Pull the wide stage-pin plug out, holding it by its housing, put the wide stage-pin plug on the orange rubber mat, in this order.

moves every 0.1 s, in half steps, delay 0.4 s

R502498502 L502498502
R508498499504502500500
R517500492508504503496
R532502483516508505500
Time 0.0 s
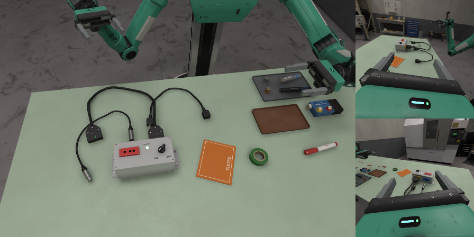C554 R445616417557512419420486442110e438690500 L599631385401510488489506599110e678662473

R547504474526512506497
R557506467531516509500
R560508463533516509500
R560508463533516509500e442434458
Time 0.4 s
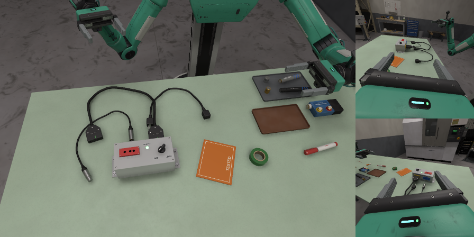C554 R447616415555516418419487443106e437689500 L599631385401510488489506599110e678662473

R558508465533516509496
R556512463533516509500
R556514463533516509500
R552516461533518509500e469410423
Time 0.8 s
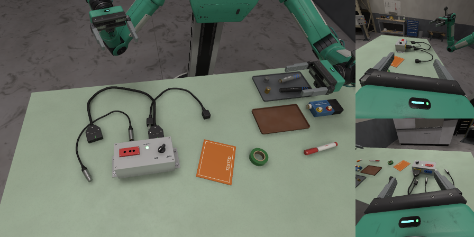C554 R459618408545538419414494450104e426680497 L599631385401510488489506599110e678662473

R548518458533518509496e492424411
R544522456533516507500e513440407
R540526456533516507497e518442413
R533534453533516509500e517442425
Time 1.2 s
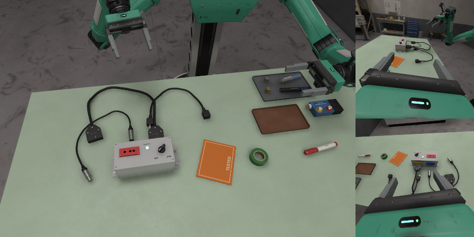C554 R471621400532560426408499460100e415662486 L599631385401510488489506599110e678662473

R521540452533516509500e518446435
R511552445529514507500e515454451
R504564438526512506496e520474460
R500574434516508504500e525502470
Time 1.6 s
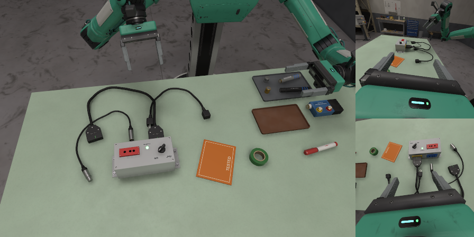C554 R480627390518578440404501472093e416648468 L599631385401510488489506599110e678662473

R504582434506504501500
R505580442
R505574452498500500496
R505560466
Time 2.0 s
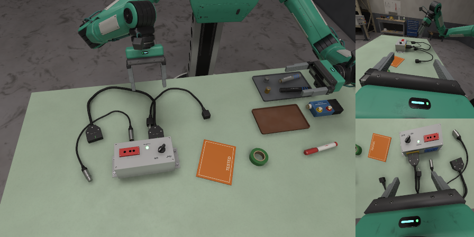C554 R482639377508590457402500481089e419639457 L599631385401510488489506599110e678662473

R504540478
R503520490
R500506498
hold
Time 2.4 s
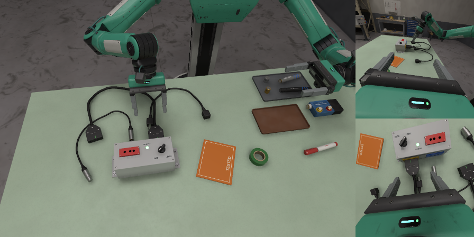C554 R483657365508590458402500483085e424645454 L599631385401510488489506599110e678662473

R500498502
hold
hold
R502496502
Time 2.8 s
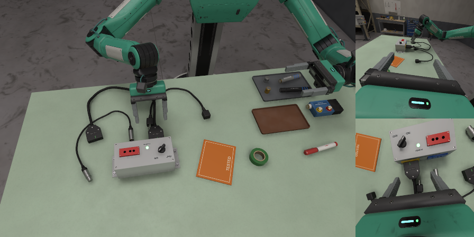C554 R484660363508590457402500482085e425646454 L599631385401510488489506599110e678662473

R502494504
hold
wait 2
R504506498500500500496
R507516493500500500492
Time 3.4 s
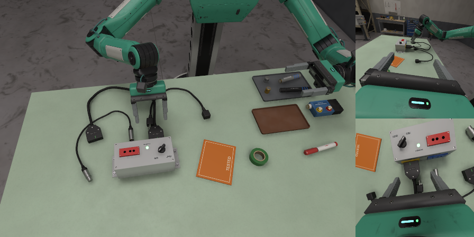C554 R484660363508590457402500482085e425646454 L599631385401510488489506599110e678662473

R511532487
R514542481500500500497
R514548479
R510546479500500500496
R504536484
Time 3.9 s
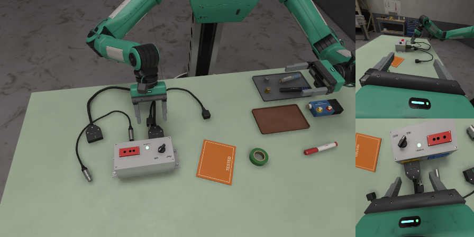C554 R485662362508590457402500482077e426647454 L599631385401510488489506599110e678662473

R503524490
R500510496
R500502500
hold
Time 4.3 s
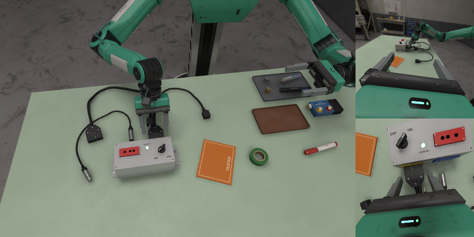C554 R487673357508590458402500482070e430651452 L599631385401510488489506599110e678662473

R500498502500500500460
R500496502500500500460
R502496502498500500460
R500496502498500500460
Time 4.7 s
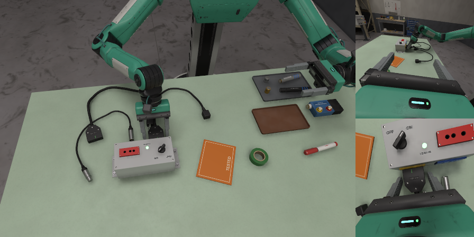C554 R487675356508590458402500482070e430652452 L599631385401510488489506599110e678662473

R500496502500500500490
R500496502500500500490
R500496502500500500490
hold
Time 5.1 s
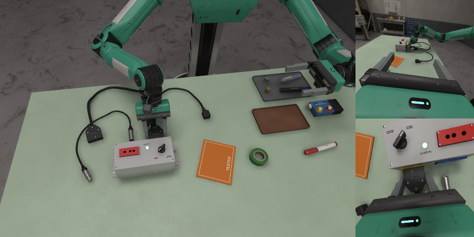C554 R487675356508590457402500482053e430652453 L599631385401510488489506599110e678662473

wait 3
R499496508
R499496514
R496496522
R495496532
R494496542
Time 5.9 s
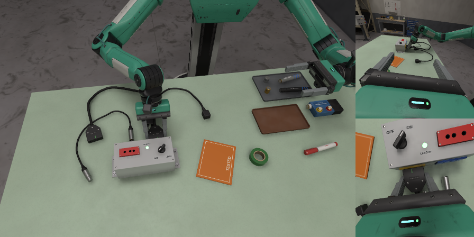C554 R487675356508590458402500482053e430652452 L599631385401510488489506599110e678662473

R493494550
R491494549
R495492534
R500490520 L502502496
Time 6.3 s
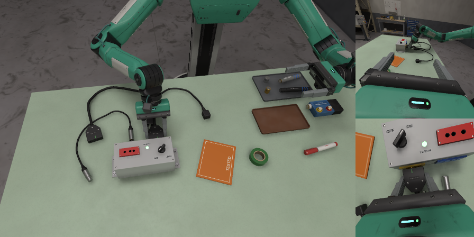C554 R487676357508590456402500482053e429652454 L599631384401510488489506599110e679662474

R501482514
R501484510
R499490506
hold
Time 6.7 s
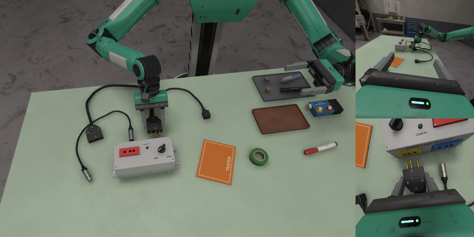C554 R485674366508590457402500482053e424651459 L599630385401510488489506599110e678662474

hold
R506486499
R516472498
R533454493500498502500 L502498502
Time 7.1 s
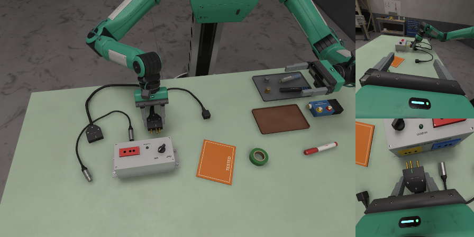C554 R485672367508590458402500482053e423650459 L599631385401510488489506599110e678662473

R549444489
R568442482500496500500
R582452478500492500500
R591472472500492500500
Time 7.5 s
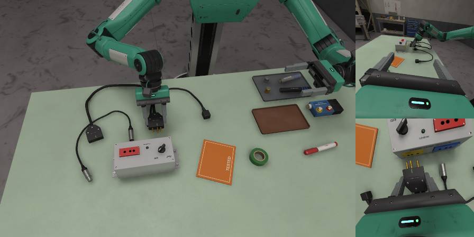C554 R488669367508590458402500482053e424650457 L599631385401510488489506599110e678662473

R594492467500492500500
R594506463500492500500
R589512456498492500500
R583520450498492500500
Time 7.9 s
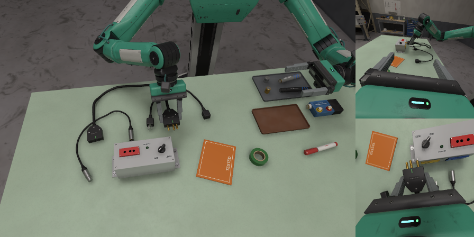C554 R503658362509590458403500478053e434647446 L599631385401510488489506599110e678662473

R578528445500492500500 L500498504
R569540446500492498500e577508473
R563552452498494498500
R548560462
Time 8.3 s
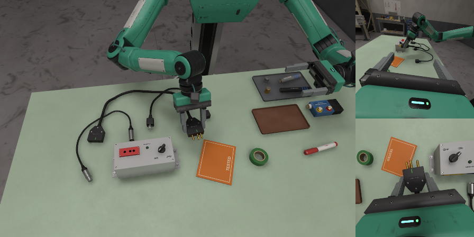C554 R522660353512590458404500472053e450647436 L599631385401510488489506599110e678662473

R533560473
R517552486
R509540493500500500500
R504528496
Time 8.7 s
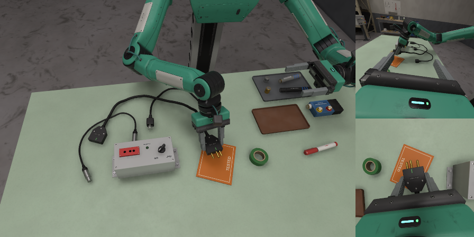C554 R537670342514590459406500467053e466648430 L599631385401510488489506599110e678662474

R502518498
hold
R500502502
hold
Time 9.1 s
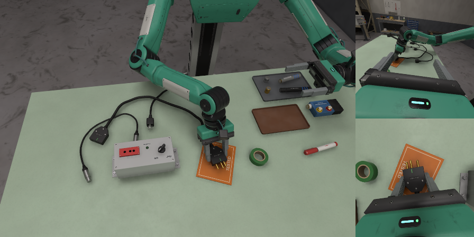C554 R541681339514590459406500467053e472651429 L599631385401510488489506599110e678662474

hold
R500498502
hold
hold
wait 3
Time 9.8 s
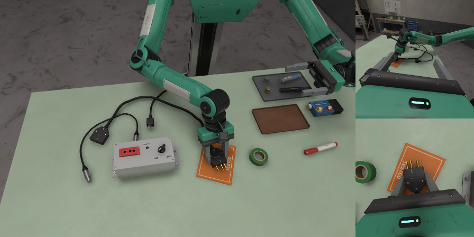C554 R541682339514590459406500467053e472651430 L599631385401510488489506599110e678662474

hold
hold
R500498502500500500527
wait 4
R498498502
R498496502
R498490502
R500476502
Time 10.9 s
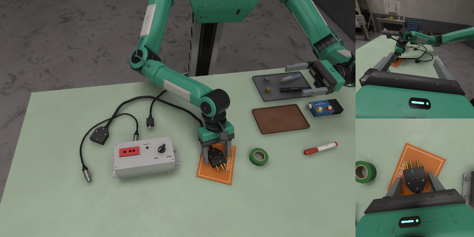C554 R542682339514590459406500467080e472651429 L599631385401510488489506599110e678662474

R499456506
R497438512
R492422521
R489414529
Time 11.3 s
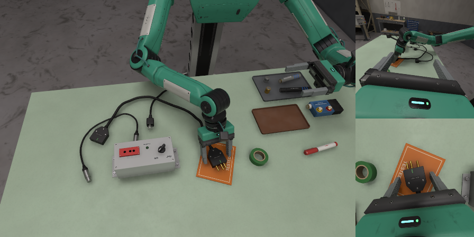C554 R541681339514590459406500467080e472651429 L599631385401510488489506599110e678662474

R489422531
R489436527
R492456521
R495472516
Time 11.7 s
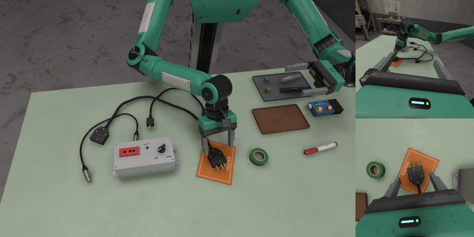C554 R541667342514590459406499467080e471647428 L599631385401510488489506599110e678662474

R497486508
hold
R500498502
hold
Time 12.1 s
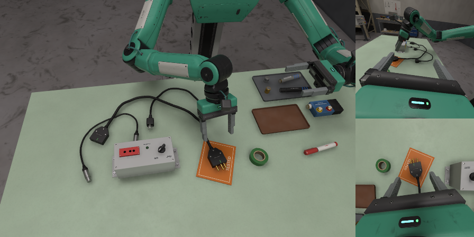C554 R539655346514590459406500467080e467642427 L599631385401510488489506599110e678662474

hold
hold
hold
hold
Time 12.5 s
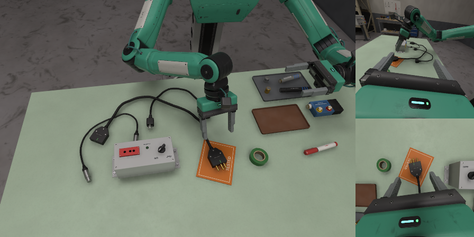C554 R539654347514590459406500467080e467642427 L599631385401510488489506599110e678662474

hold
hold
hold
hold
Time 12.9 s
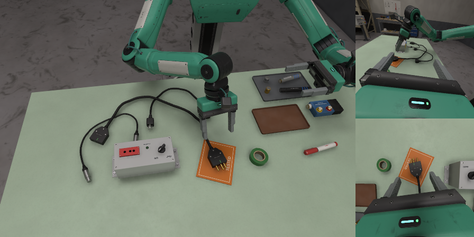C554 R539654347514590459406500467080e467642427 L599631385401510488489506599110e678662474

done
